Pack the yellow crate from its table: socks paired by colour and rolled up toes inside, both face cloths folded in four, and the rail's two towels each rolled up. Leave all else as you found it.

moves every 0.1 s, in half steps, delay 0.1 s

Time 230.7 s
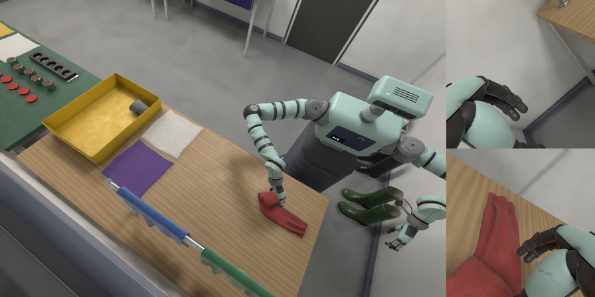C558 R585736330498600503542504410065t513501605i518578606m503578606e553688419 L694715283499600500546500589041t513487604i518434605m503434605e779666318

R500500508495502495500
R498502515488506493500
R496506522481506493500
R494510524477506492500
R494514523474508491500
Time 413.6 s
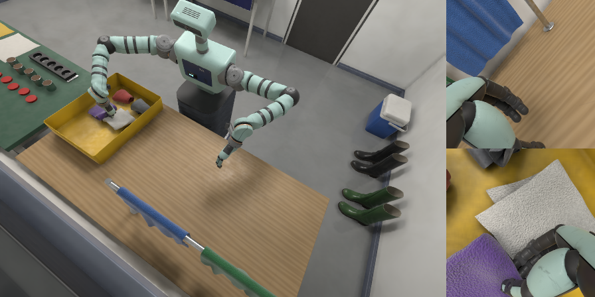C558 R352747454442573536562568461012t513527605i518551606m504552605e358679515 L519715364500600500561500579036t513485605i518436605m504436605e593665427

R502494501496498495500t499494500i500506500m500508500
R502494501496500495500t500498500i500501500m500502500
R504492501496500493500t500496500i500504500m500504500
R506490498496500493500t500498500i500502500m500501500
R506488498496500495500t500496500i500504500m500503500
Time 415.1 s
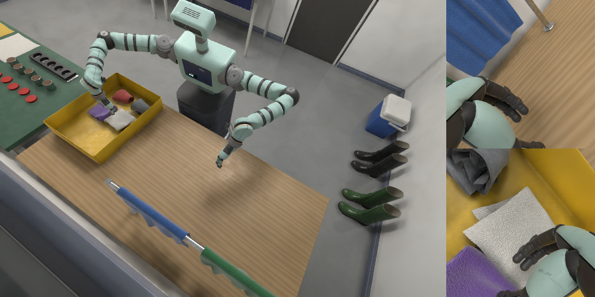C558 R356736451458587526574550455037t512514604i518564606m503564606e358675521 L519715365500600500561500579036t513485605i518436605m504436605e593666427

R501462502493500491500i500501500m500501500
R501462502493500491500
R501460502496500493500t501499500
R501460502496500493500
R501462502496500493500
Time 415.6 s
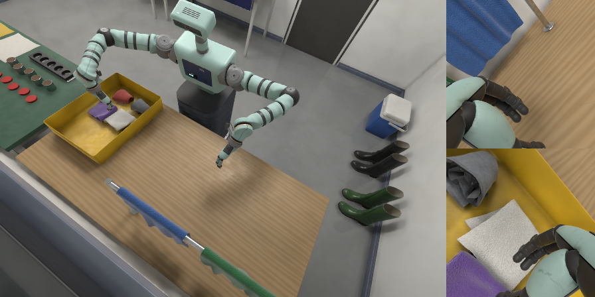C558 R356726451464591522577542452039t513514604i518565606m503565606e358672523 L519715365500600500561500579036t513485605i518436605m504436605e593666427

R501468502496500495500
R501476502497500497500
R501486502
hold
hold
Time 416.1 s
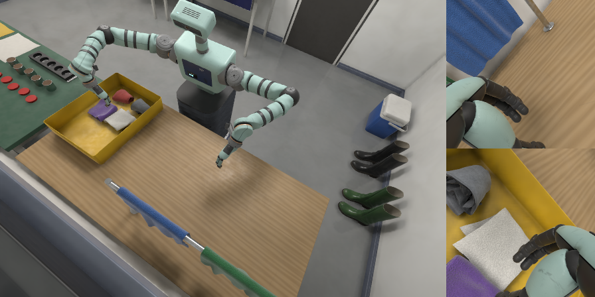C558 R357720451468593519579537451039t513513604i518565606m503565606e358670524 L519715365500600500561500579036t513485605i518436605m504436605e593666427

R499498502498510499500t500499500i500501500m500501500
R495498504496520499500t500498500i500502500m500502500
R493498504493528498500i500502500
R493500504493530498500t500498500i500502500m500502500
R493500504493528498500
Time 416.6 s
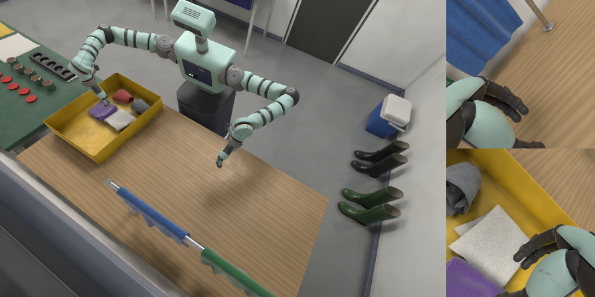C558 R355720451472594521570535438042t513512604i518567606m503567606e358670527 L519715365500600500561500579036t513485605i518436605m504436605e593666427

R495500504496522499500t500498500i500502500m500502500
R495500504496520499500
R495500504496520499500
R497500505496518499500t500499500i500501500
R497502505496518499500t500499500i500501500m500501500
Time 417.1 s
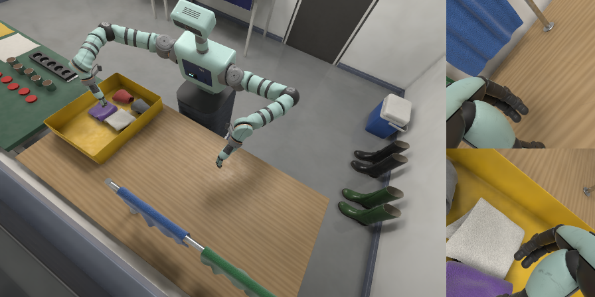C558 R354721452478595522556531423046t513510604i518569606m503569606e358670531 L519715364500600500561500579036t513485605i518436605m504436605e593666427

R497502503496520499500i500501500
R497500503496520499500t500498500i500502500m500502500
R497502503496520499500
R497502503496520499500
R497502503495518497500t500499500e502494508
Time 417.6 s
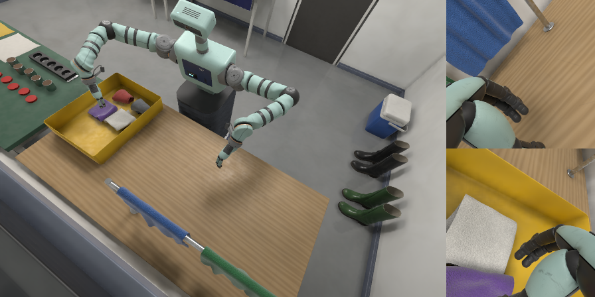C558 R353722452483596522540527413050t513508604i518571606m503571606e358669534 L519715364500600500561500579036t513485605i518436605m504436605e593666427

R497502503494518500500t500499500i500501500m500501500
R497502503496520499500t500499500
R495502505496520499500t500498500i500502500m500502500
R497502503496518499500
R499504502496518499500
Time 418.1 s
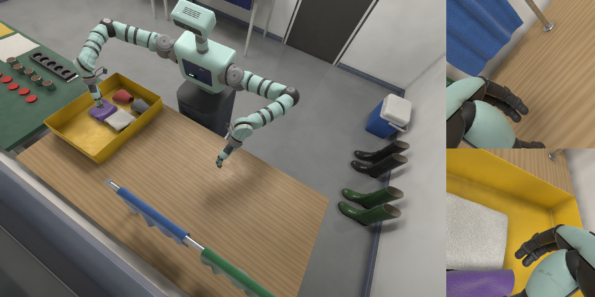C558 R352724453488597521525523406052t512507605i518572606m503572606e359668537 L519715365500600500561500579036t513485605i518436605m504436605e593665427

R497504503496520499500
R497504505496520499500t500499500i500501500m500501500
R499504504496520499500
R499504502496518499500t500498500i500502500m500502500
R497504503496518499500
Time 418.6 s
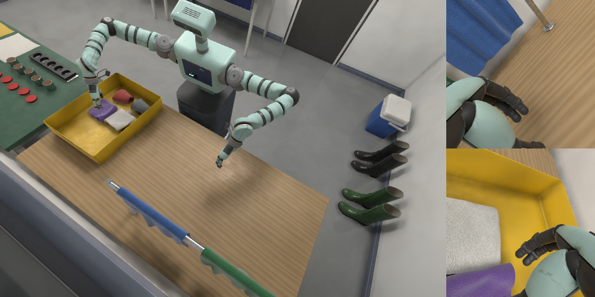C558 R351726453493598518506519402055t512506605i518573606m503573606e359668540 L519715365500600500561500579036t513485605i518436605m504436605e593665427

R497504503496520499500t500498500
R499504502494520500500
R499504502494518500500i500501500m500501500
R499504502496518499500t500499500
R499504502496520499500t500498500i500501500m500502500
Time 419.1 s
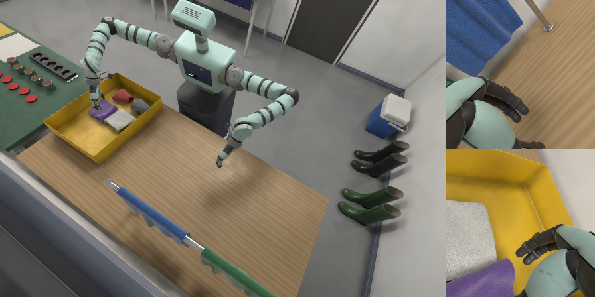C558 R350728453496599515490515402058t512504605i518575606m503575606e360668542 L519715365500600500561500579036t513485605i518436605m504436605e593666427

R499504504496520499500
R499504504496520499500i500502500
R499506502496520499500
R499506502496518499500t500499500m500501500
R501506502496518499500
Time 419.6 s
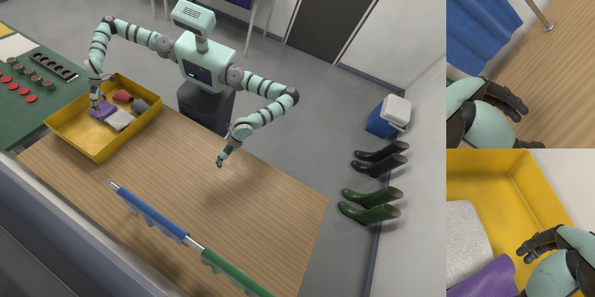C558 R350730453500599511471511405062t512502605i518577606m503577606e360668543 L519715365500600500561500579036t513485605i518436605m504436605e593666427

R501506502496520499500t500498500i500502500m500502500
R501508504493524498500
R499512504493528498500
R501516502494518500500
R502520501496506501500
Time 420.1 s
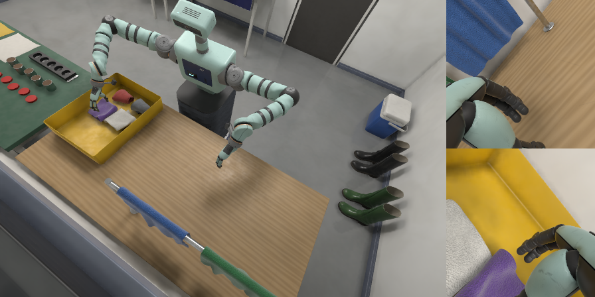C558 R350733453504600505450507413066t512500605i518579606m503578606e360669544 L519715365500600500561500579036t513485605i518436605m504436605e593666427

R501524504497502503500
R501526502497500503500
R501526502497500503500
R501526502497500503500
R503528503496500501500
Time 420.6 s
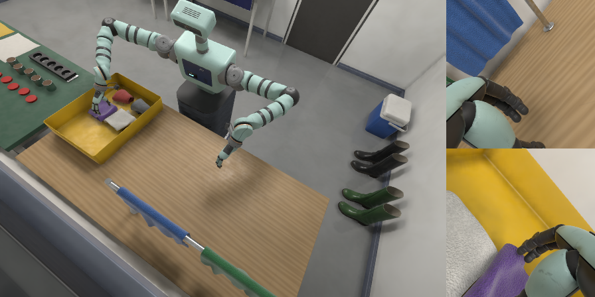C558 R349741453502600502449503414066t512500605i518579606m503578606e359671543 L519715365500600500561500579036t513485605i518436605m504436605e593666427

R503524503496500501500
R501520502
R501516502499500502500
R501514502
R502512501
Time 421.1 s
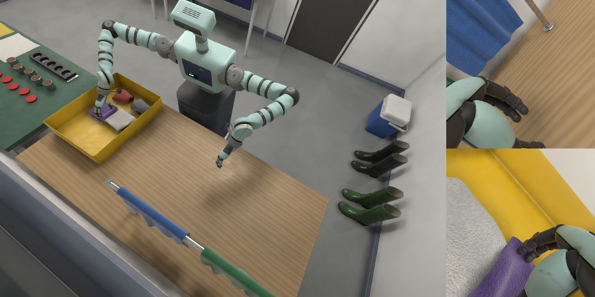C558 R350748454500600500449500414066t512500605i518579606m503578606e359674542 L519715365500600500561500579036t513485605i518436605m504436605e593666427

R502512501
R501510502
R499508502e497502490
R499508502e496502493
R501506502e496502495
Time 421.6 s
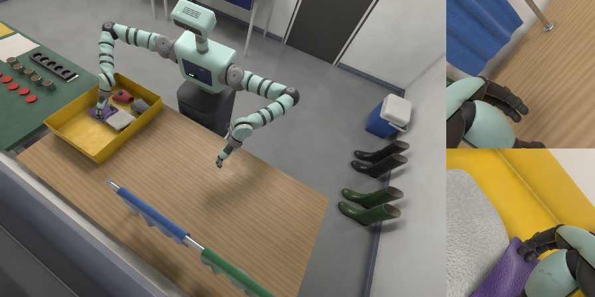C558 R350750453500600500449500414066t513500605i518579606m503579605e358675541 L519715365500600500561500579036t513485605i518436605m504436605e593665427

R501504502
hold
R499504502
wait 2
R499490502t500501500
R501478502501500498500
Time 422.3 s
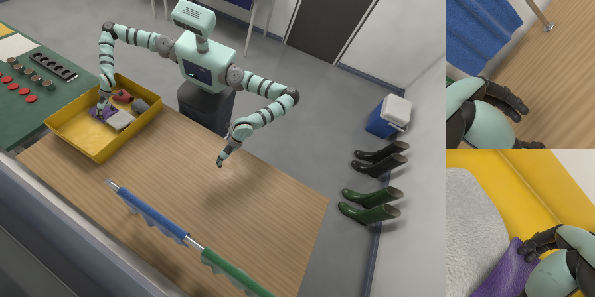C558 R350751453500600500449500414067t513500604i518579606m503579605e358675541 L519715365500600500561500579036t513485605i518436605m504436605e593666427

R502462501505498496500
R504450499507498496500
R504446499505500496500
R504446499505500496500
R504446499507500496500
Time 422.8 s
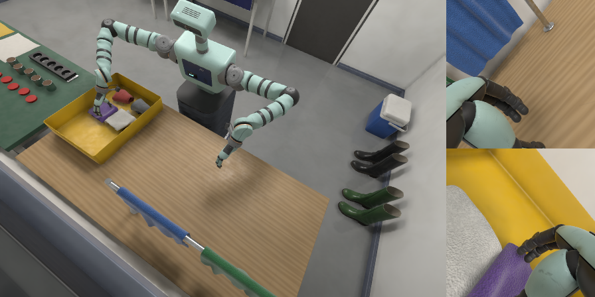C558 R350740453503600505449506414066t513500604i518579606m503579606e359670542 L519715365500600500561500579036t513485605i518436605m504436605e593665427

R504446499507500496500
R504446499507500496500
R504448499507500496500
R504448499507500496500
R502448499505500496500
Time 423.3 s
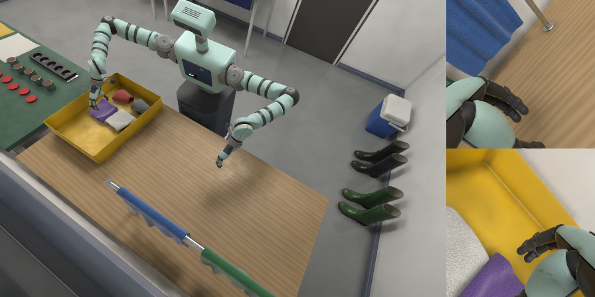C558 R351726453507599511450513414066t513500604i518579606m503579606e360666541 L519715364500600500561500579036t513485605i518436605m504436605e593666427

R502458499505498496500
R502472501
R501484502
hold
hold
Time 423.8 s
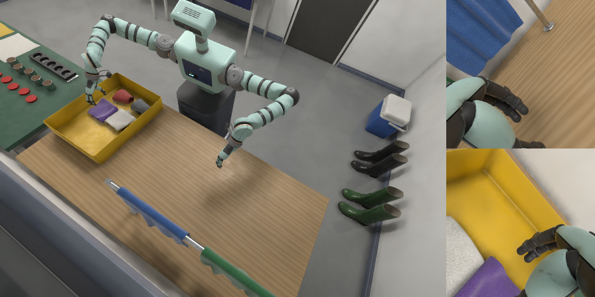C558 R352718452509599515451517415066t513500604i518579606m503579606e360665541 L519715364500600500561500579036t513485605i518436605m504436605e593666427

hold
B500502500
B501509499
B502519498
B502529497
B503538496
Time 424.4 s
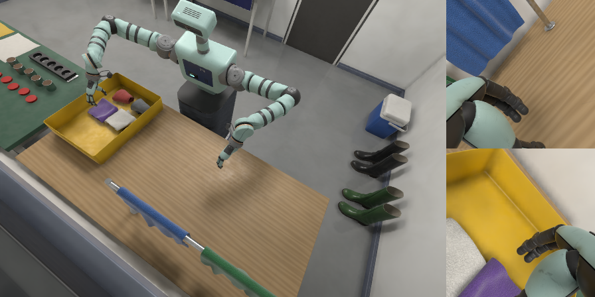C558 R354719451509599514451517415066t513500604i518579606m503579606e364665539 L521714363500600500561500579036t513485605i518436605m504436605e596666425

R510494497 B504546495
L504498501500500500500 B505553494
B505559494
B505563494
B506566493
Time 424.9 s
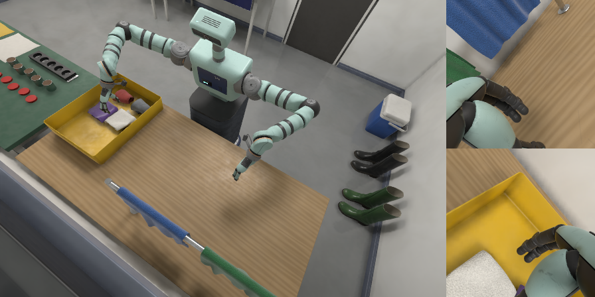C558 R378719437509599514449517416066t513500604i518579606m503579606e392665523 L543715345500600500563500578036t513485605i518436605m504436605e621666404

B506567493
L502498499 B505567493
B505564494
B506561494
B505556494
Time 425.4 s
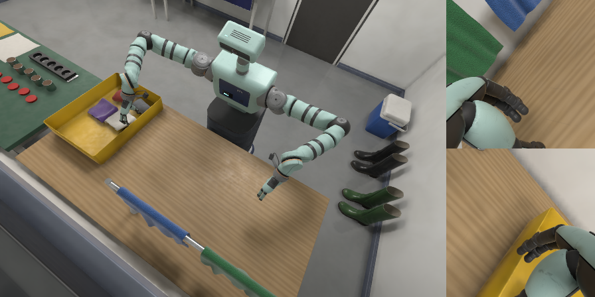C558 R407718420509599514447517417066t513500604i518579606m503579606e422665506 L570715324500600500565500576036t513485605i518436605m504436605e648666381

B504550495
B504542496
B503534496
B502525497
B501515499
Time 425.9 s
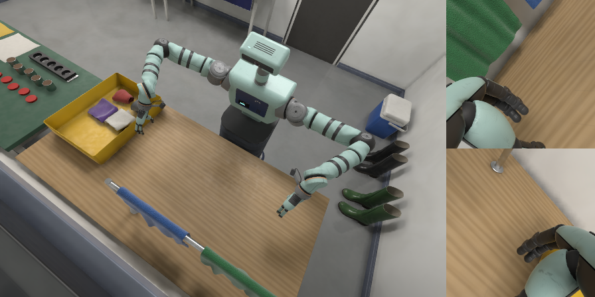C558 R425718408510599514445517418066t513500604i518579606m503579606e440665496 L586715309500600500566500575036t513485605i518436605m504436605e664666367

hold
hold
R501496498497492505500 L488492508494506500500 B500500500
R509492487495484512500t500503500i499499500m500499500 L481494505487514499500
R517486481494478516500t500508501i499497501m500498500 L478494504483518499500
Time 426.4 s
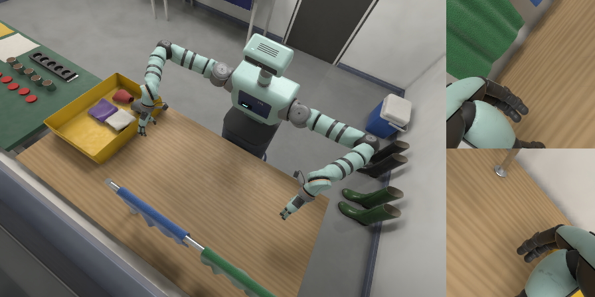C558 R427718406507599513448514416066t513500604i518579606m503579606e441665495 L586714309500600497569502573036t513485605i518436605m504436605e665666365

R519486478493474519500t500501500i500501500m500500499 L473492506481522497500
R516490483494478516500t500504500i500498500m500498500 L473492506483520499500
R511494488496482514500t500497499i500502499m500499500 L475492507487516499500t500501500m500499500
R507494490495484512500t500499500 L481494505487512497500
R509492489495484512500t500497500i500500499 L483494505487512499500i500499500
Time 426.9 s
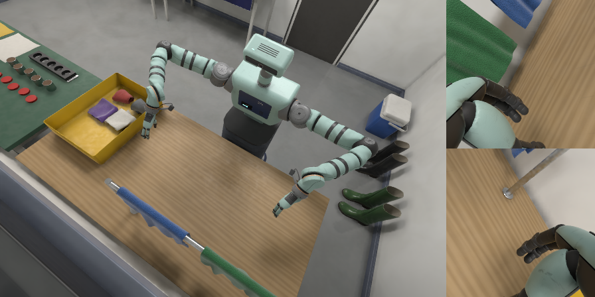C558 R430716401489599507465503406060t513504604i518578606m503577605e441665494 L579713309501598482580510559037t513485605i518436605m504436605e663668363

R509492489495484512500i500498500 L483494505489514499500
R509492487495484512500m500499500 L483496505489514499500
R509494489495484512500i500498500 L483496505487514499500
R509494489495484512500i500499500m501500500 L483496505487514499500
R509494489497484511500t500504500i500497500m500499500 L481494505487514499500
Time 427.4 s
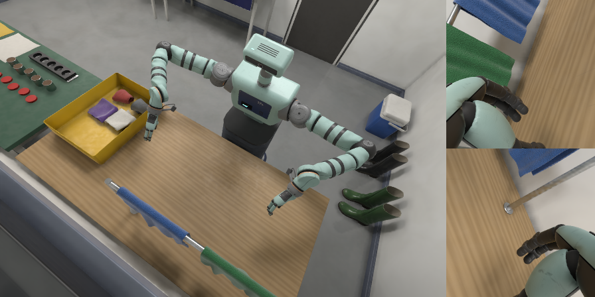C558 R432715398479598501478496402062t513502605i517577605m503576605e440666494 L574713309499596472587515548038t513486605i518435605m504435605e662669362

R509494489497484511500t500501500i500499500 L483494505489512499500t500501500
R509494489495484512500t500503500i500497500m500498500 L483496505489512499500
R509494489495484512500t500500499i500499500m500499500 L483496505487514499500i500499500m500499500
R509494489495484512500t500500499i501500500 L483496505487514499500
R509496489495484512500t500499500i500501500 L483496505487514499500
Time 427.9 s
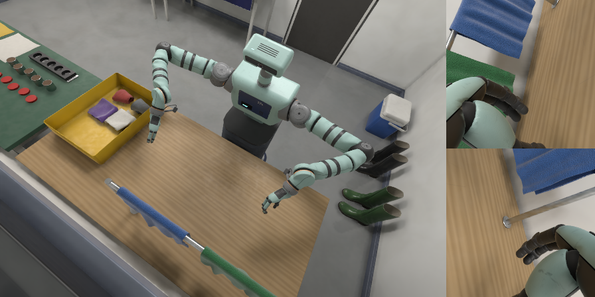C558 R434714394468595493494491401057t513505604i517574605m504575605e440667493 L569712310496592462592518535039t512486605i518435605m504435605e661671360

R509496487495484512500 L483496505487514497500
R509494487495484512500t500501501m500499500 L485496504489512497500
R507494490495484512500t500501500 L484496502489512499500
R507496490497484511500i500499500 L482496503487514499500t500501500
R509496489497484511500t500505500i500496500m500499500 L483496505487514499500
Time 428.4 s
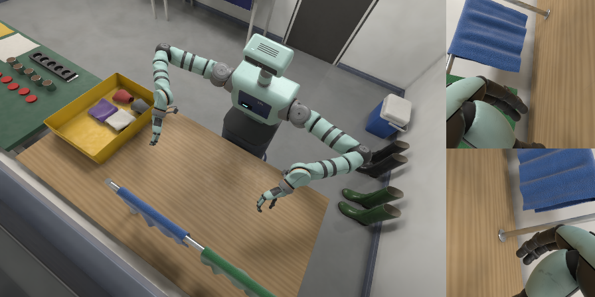C558 R435713389459589483512487402057t513505605i517574605m504574605e440668492 L563712310492587451596519519040t512487605i518435605m504435605e658674357

R509496489495484512500t500501500i500499500 L485498504489514499500i500499500m500499500
R509496489495484512500 L484498502489514499500
R507496490495484512500i500501500m500499500 L484498502487512499500
R507496490494484510500 L485496504487512499500
R507496490495484512500i500499500 L485496504487514499500t500501500
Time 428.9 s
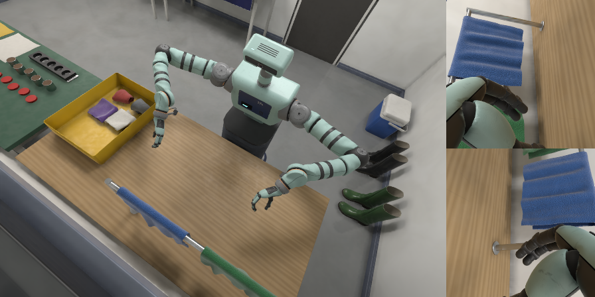C558 R437712386453584474527485405054t513506604i517573605m504573605e439669491 L558711310487582444598519506041t512487605i518434605m504434605e657676356

R507496490495484512500 L484498502487514499500
R507498490497484511500t500501500 L484498502489514499500i500499500
R507498488497484511500m500499500 L485498504489514497500
R507498488495484512500 L485496504487514499500m500499500
R507496490495484512500i500499500 L484496502487512499500
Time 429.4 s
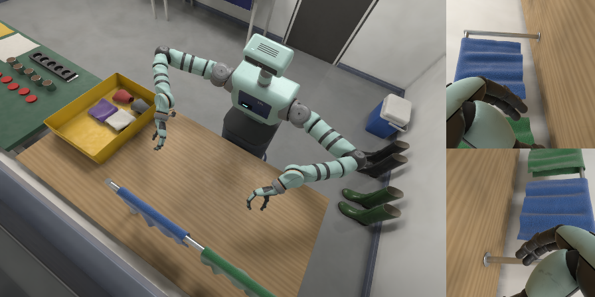C558 R439712381449577462545486412053t513507604i517572605m504572605e439670490 L553711310480575436598517489042t512488605i518433605m504434605e655678354

R507496490495484512500t500501500 L484498502489512499500
R507498490495484512500m500499500 L484498502489514499500
R507498490495484512500 L484496502487514499500t500501500
R507498490495486512500t500501500i500499500 L484498502487514499500
R507498488495486512500 L484498502487512499500i500499500
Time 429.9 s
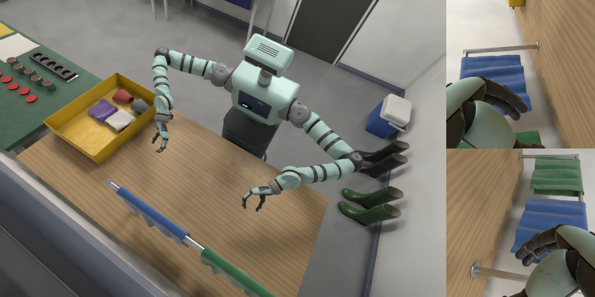C558 R441712378447569450559488420051t513507604i517571605m504571605e438672489 L548711310472567431596514475043t512488605i518433605m504433605e652680352

R507496488495484512500t500505500i500497500m500498500 L486498502487512499500
R507496490497484511500t500501500i501500500m500499500 L486498502487514497500m500499500
R507498490497484511500i500499500 L484496502489514497500
R505498488495484512500t500499500m500499500 L484498502489514499500t500501500
R505498488495484512500e498494486 L486498502487514499500
